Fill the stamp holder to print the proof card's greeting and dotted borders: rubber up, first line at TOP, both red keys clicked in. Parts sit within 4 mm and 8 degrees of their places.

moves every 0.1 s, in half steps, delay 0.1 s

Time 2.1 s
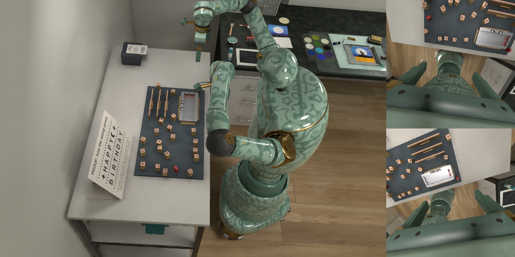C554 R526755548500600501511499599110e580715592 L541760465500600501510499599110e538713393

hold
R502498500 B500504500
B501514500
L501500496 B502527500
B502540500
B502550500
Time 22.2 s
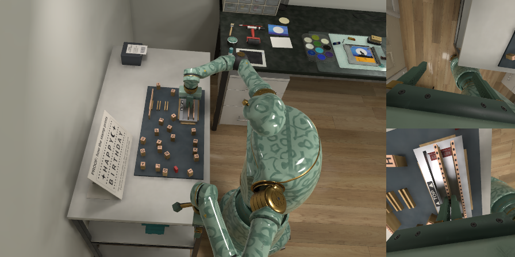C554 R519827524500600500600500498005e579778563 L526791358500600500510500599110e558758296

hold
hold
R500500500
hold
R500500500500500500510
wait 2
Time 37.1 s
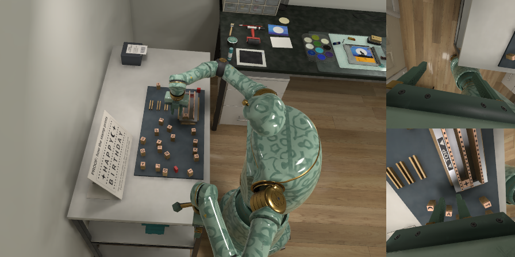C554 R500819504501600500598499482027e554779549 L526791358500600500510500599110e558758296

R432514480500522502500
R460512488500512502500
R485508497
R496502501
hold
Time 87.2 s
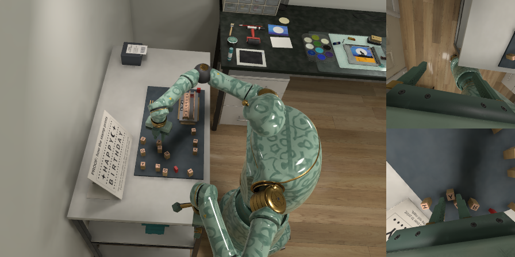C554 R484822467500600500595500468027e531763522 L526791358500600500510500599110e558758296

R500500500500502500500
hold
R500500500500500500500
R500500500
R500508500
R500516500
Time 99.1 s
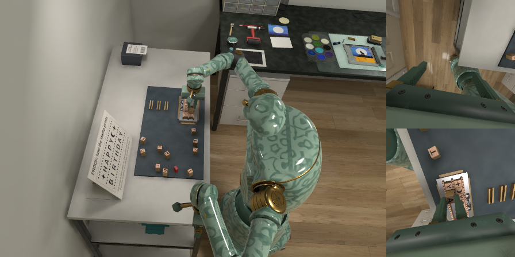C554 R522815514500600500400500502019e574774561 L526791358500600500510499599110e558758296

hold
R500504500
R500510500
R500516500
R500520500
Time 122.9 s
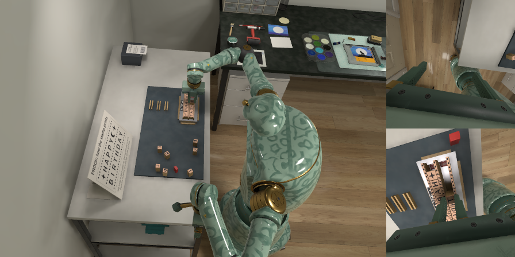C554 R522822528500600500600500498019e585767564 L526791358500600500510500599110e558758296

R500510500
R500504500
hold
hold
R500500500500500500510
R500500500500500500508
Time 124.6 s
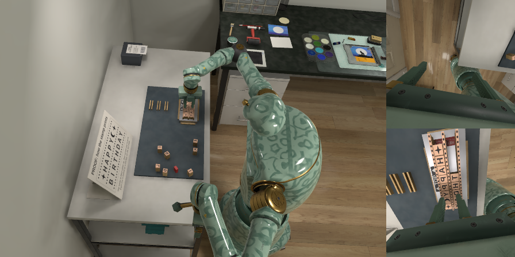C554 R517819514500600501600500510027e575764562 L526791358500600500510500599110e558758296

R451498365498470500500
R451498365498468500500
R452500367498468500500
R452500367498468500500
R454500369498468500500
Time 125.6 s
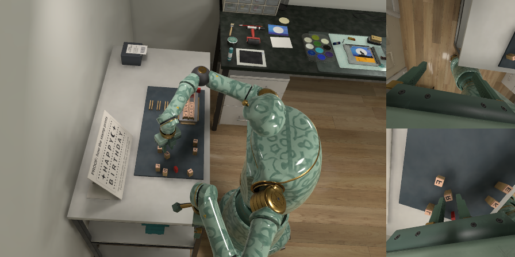C554 R494821452500600501582499557027e529761516 L526792358500600500510500599110e558758296

hold
hold
R502498500
hold
hold
R502508500
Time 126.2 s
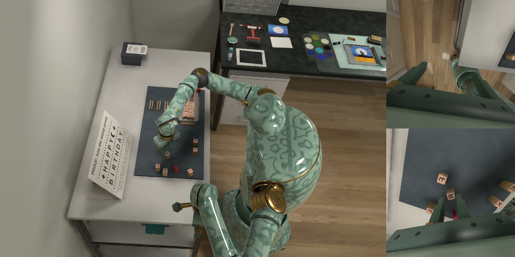C554 R493822451500600500581500558027e528762514 L526791358500600500510500599110e558758296

R502516500500498502500
R502520500
R500518500500500500500
R500514500
R500510502
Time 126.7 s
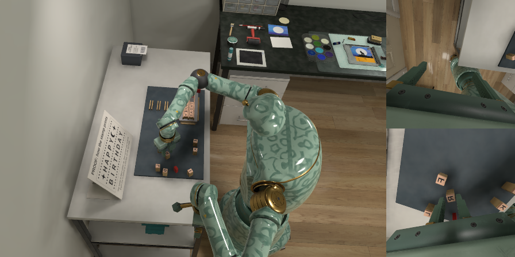C554 R494825450500600500581500559027e528764514 L526791358500600500510500599110e558758296

hold
hold
R502500500500500500473
hold
hold
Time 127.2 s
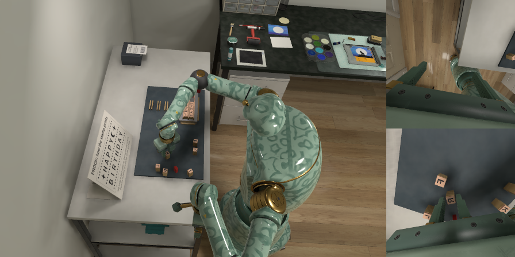C554 R494827451500600500581500559022e528765514 L526791358500600500510500599110e558758296

hold
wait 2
R502476500
R502452500
R503434503
R507434513500502500500
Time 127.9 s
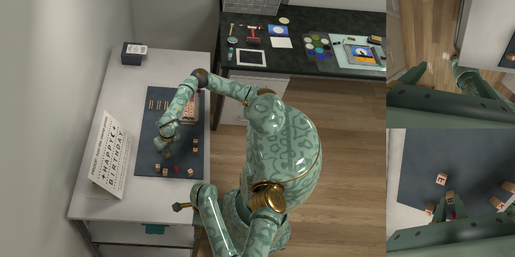C554 R494822450500600500581500559019e528762514 L526791358500600500510500599110e558758296

R514454542500510500500
R527482576500518500500
R537498611500524500500
R545500627500528498500
R549500637502530498500
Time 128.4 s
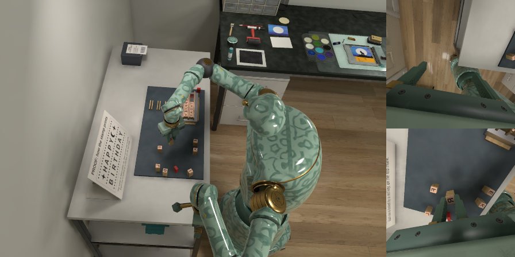C554 R498813465499600500587501549019e535757528 L526791358500600501510499599110e558758296

R549500635502530498500
R547500635502532498500
R548500639502532500500
R547500637502530500500
R549500637502530500500
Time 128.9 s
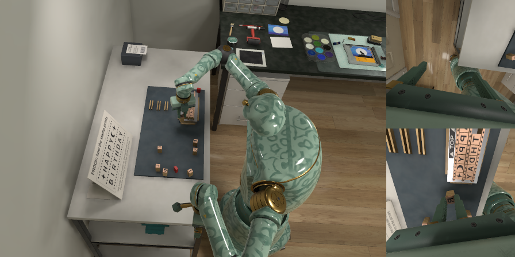C554 R511813500499600499597501524019e560759554 L526791358500600501510499599110e558758296

R546504631502530498500
R541506618502528498500
R530508586502520500500
R519508549502510500500
R507506521502504500500
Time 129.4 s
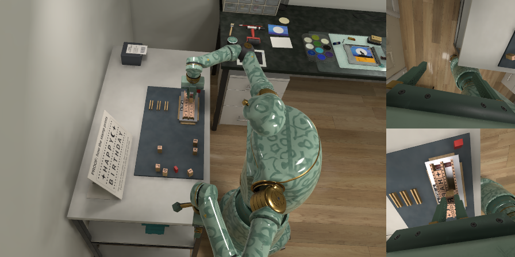C554 R521814531500600499600500500019e585764564 L526791358500600501510499599110e558758296

hold
hold
hold
R502504500
R502510502
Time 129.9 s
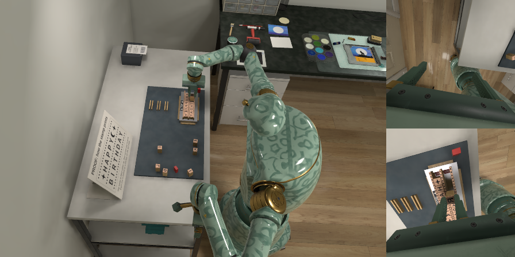C554 R522815533500600500600500498019e587764565 L526791358500600500510500599110e558758296

R500516502
R500520500
R500526498
R502530498
R502524500
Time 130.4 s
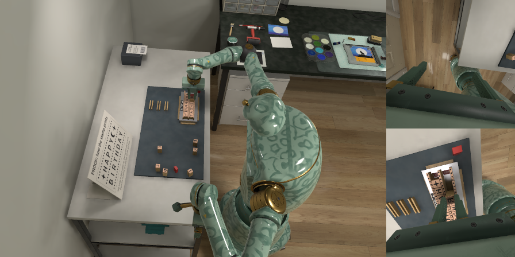C554 R522821533500600500600500498019e587766565 L526791358500600500510500599110e558758296

R502516500
R500508500
hold
hold
hold
R502498500500500500510
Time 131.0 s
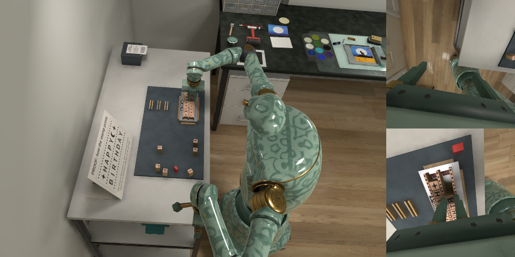C554 R522824533500600500600500498019e587767565 L526791358500600500510500599110e558758296

R502498500500500500508
hold
R500500500
hold
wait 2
R502486500
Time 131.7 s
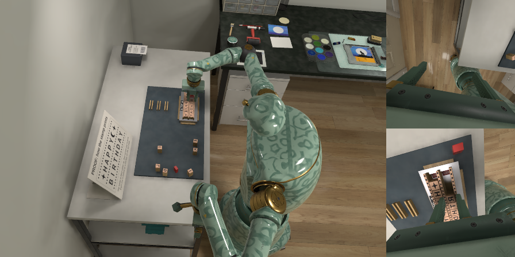C554 R522824533500600500600500498027e587767565 L526791358500600500510500599110e558758296

R501472494
R500472473500496500500
R500478445500492500500
R499488412500488500500
R499496385500484500500
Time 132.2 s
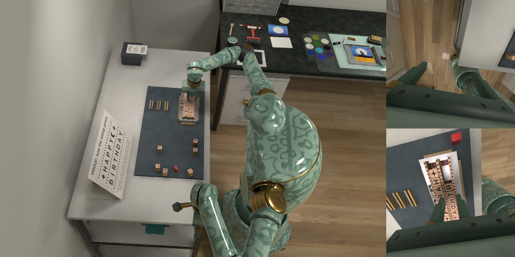C554 R522819525500600500600500502027e584765564 L526791358500600500510500599110e558758296

R500500371500480500500
R499500367500480500500
R499500367498480500500e397488445
R501500367498480500500e397488435
R500498365498480500500
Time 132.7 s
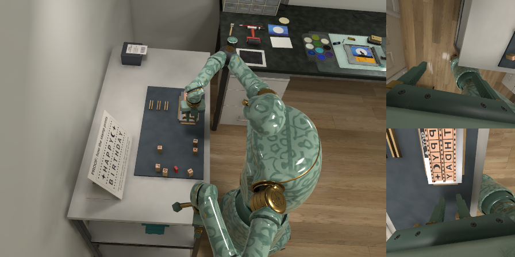C554 R522819492500600501598500519027e562762555 L526791358500600500510500599110e558758296

R498498365498480500500
R499500367498480500500
R499500367498480500500
R499498367498480500500
R499500369498480500500
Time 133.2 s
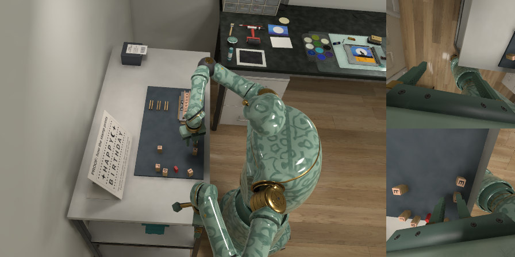C554 R521819457500600501593500536027e536761531 L526791358500600500510500599110e558758296

R498506373498482500500
R498510384498484500500
R500514416498488500500
R500512453498492500500
R498508482
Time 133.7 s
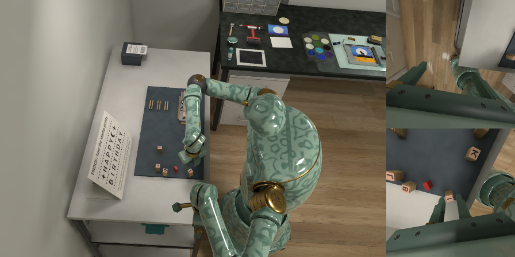C554 R521821430500600501587499549027e525761503 L526791358500600500510500599110e558758296

hold
hold
hold
R500508500
R502516500
R502520500500498500500
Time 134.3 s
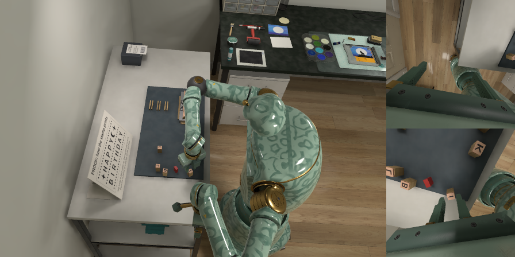C554 R521822429500600500587500550027e524762501 L526791358500600500510500599110e558758296

R502518500
R500514500
R500508500
R500504500
hold
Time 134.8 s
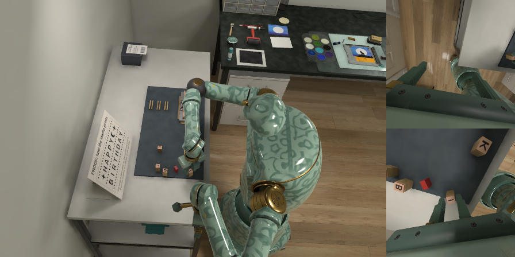C554 R521827428500600500586500550027e524765500 L526791358500600500510500599110e558758296

hold
R502498500500500500473
hold
hold
hold
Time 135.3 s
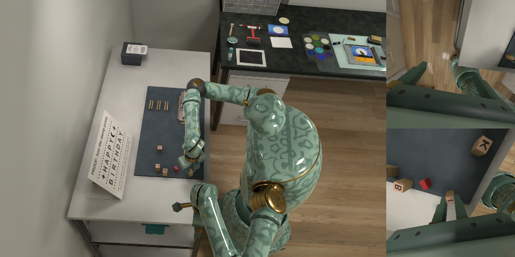C554 R521827428500600500586500550019e524765500 L526791358500600500510500599110e558758296

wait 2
R500476502
R500452502
R501436504e504468507
R503434512500502500500
R503458542500506500500
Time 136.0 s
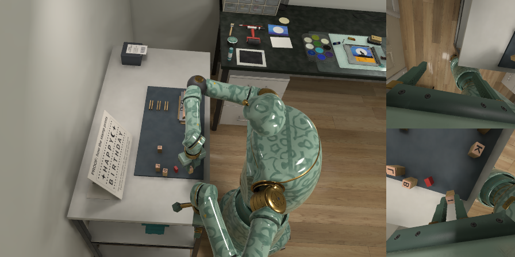C554 R521819429500600500586500550019e524760501 L526791358500600500510500599110e558758296

R503484577500512500500
R502498608500516500500
R501500625502518500500
R503500633502518500500
R504500634502520498500
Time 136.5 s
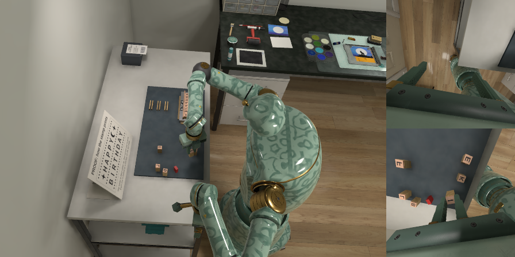C554 R521813450499600499591501541019e532758522 L526791358500600501510499599110e558758296

R504500634502520498500
R502500635502520500500
R502500635502518500500
R504500636502520500500
R504498634502520500500
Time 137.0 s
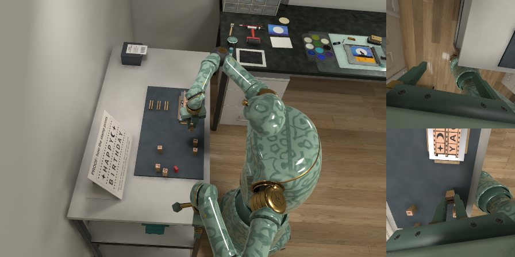C554 R521813485500600499597500524019e554759550 L526791358500600501510499599110e558758296

R502500635502520500500
R502500635502518500500
R502500637502520500500
R502502629502518500500
R502506618502516500500
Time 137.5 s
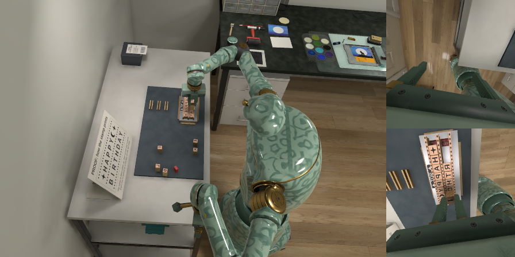C554 R522813519500600499600500507019e580762563 L526791358500600501510499599110e558758296

R502510584502512500500
R503508549502508500500
R500504520
hold
hold
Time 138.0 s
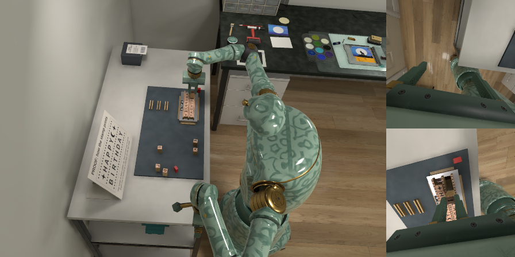C554 R523815538500600500600500498019e589765565 L526791358500600500510500599110e558758296

hold
R500506502
R500512502
R500518500
R500520500
R502526500
